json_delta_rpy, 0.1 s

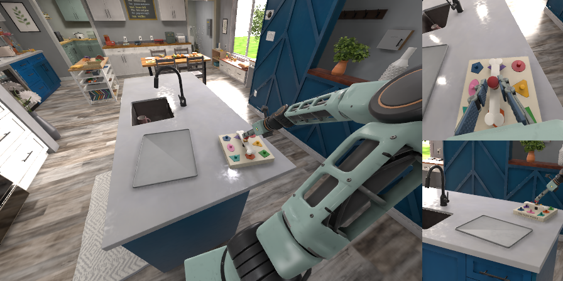R 550 -260 134, 63 11 -77, 17 -99 0, 30. Base. Head -16 41. Camera 1 112 629, 73 -20 -65, -27 -96 0

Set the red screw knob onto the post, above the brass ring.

{"arm": {"position": {"x": 0.1, "y": 0.1, "z": -2.7}, "grip": 0.00}}
